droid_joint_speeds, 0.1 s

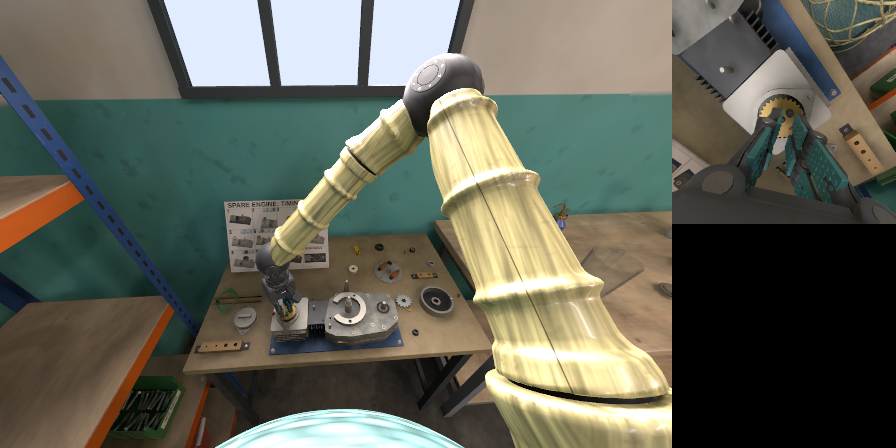R joints 122 1 46 116 -76 -39 65, 554 132 929, 5 4 -100, -54 84 1, 16. Torso joints 715. Camera 137 -7 1576, 79 -6 -61, -7 -100 0

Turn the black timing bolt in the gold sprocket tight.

[-0.23, 0.17, 0.20, 0.01, -0.17, -0.20, -1.84, 0.86, 0.011]
